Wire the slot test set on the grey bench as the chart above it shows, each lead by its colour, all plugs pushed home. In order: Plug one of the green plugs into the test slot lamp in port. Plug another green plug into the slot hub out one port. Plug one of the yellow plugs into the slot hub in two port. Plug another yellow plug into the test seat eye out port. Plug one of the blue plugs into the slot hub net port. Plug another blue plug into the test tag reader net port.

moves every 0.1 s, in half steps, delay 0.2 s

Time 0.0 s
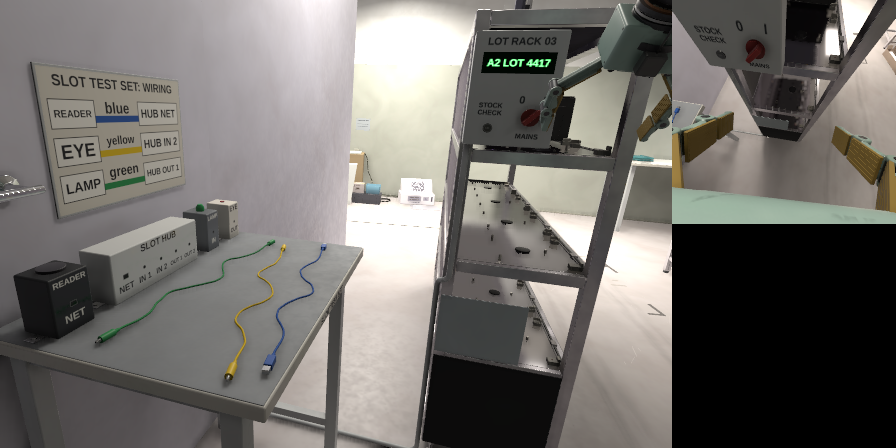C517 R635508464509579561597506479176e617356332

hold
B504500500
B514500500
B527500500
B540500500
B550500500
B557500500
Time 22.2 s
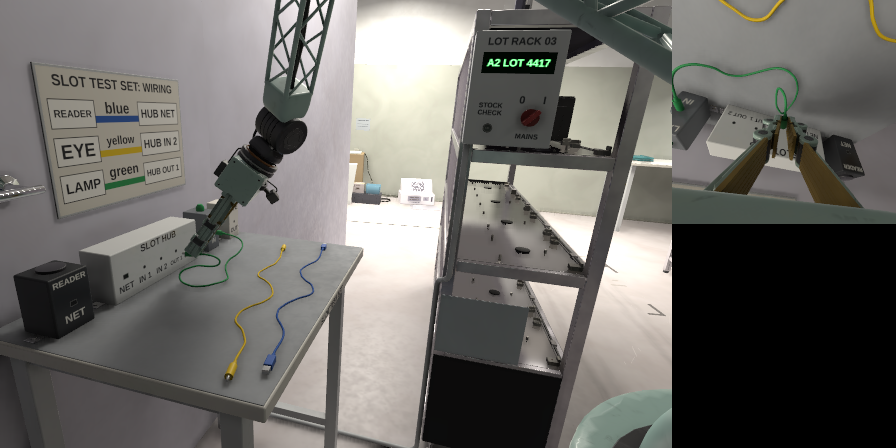C517 R422581473442581504491499400012e502417407

R455528540504522499500
R465516519506512500500
R480504506
hold
hold
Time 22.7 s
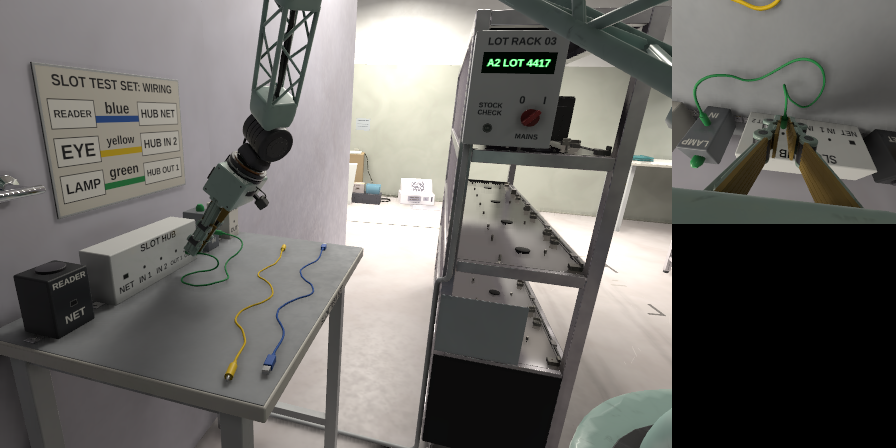C517 R415586483444581515474500403012e495423408

R499500499
hold
R494500500
R490500499
R487500499
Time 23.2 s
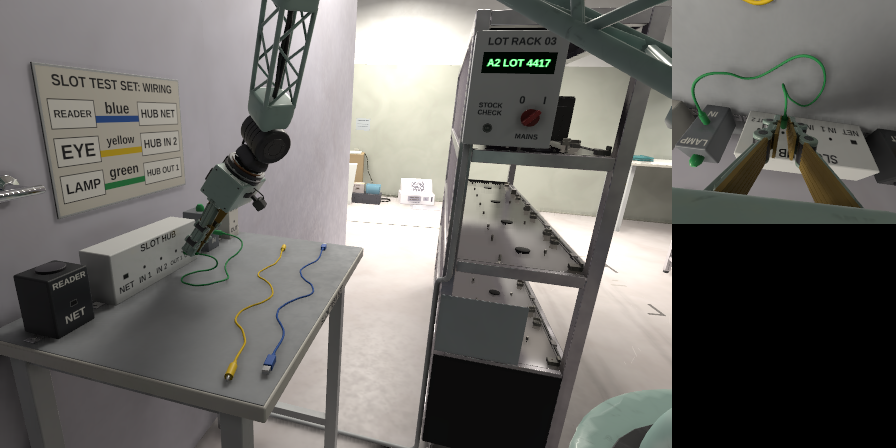C517 R414586482443581515474500403012e495423408

R487500502500502500500
R487500504
R487500504
R487498504
R489498503
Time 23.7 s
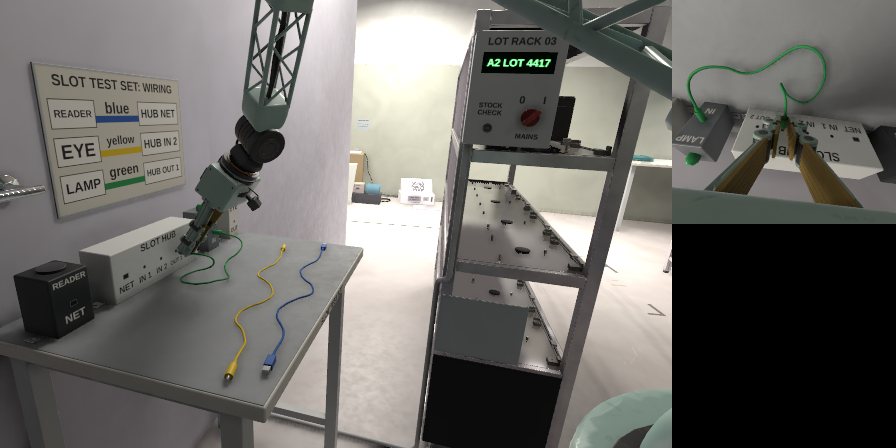C517 R411587483444581515473500404012e493424407

R487498504
R486498503
R483498506
R482500504
R483500506
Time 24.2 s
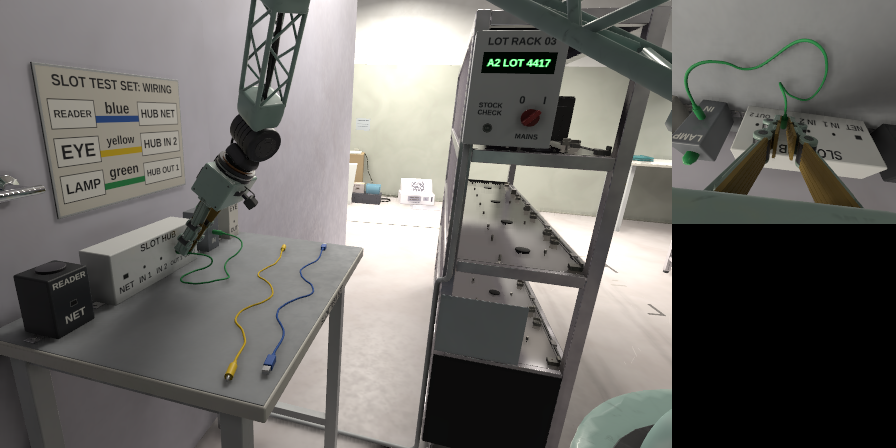C517 R409586483445582515473500404012e492425407

hold
hold
R496500501
R500500500
R500498500
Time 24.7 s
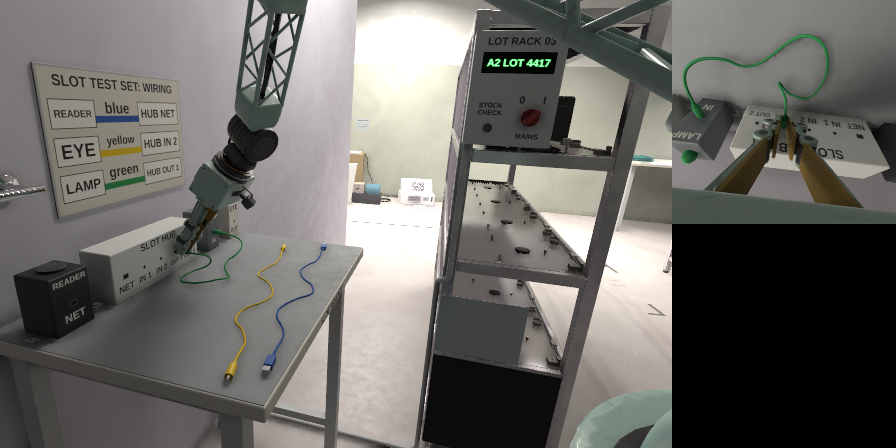C517 R408586484444582515473500404012e491425407

R500498500
hold
hold
R500500500499500501517
hold
